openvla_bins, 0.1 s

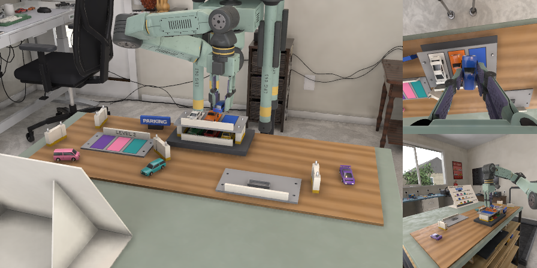R 62 -97 1325, 0 89 45, 92 18 -35, 29. Base. Camera 646, -1 -90 -45

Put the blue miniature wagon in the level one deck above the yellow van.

132 133 129 128 123 126 42 128 128 128
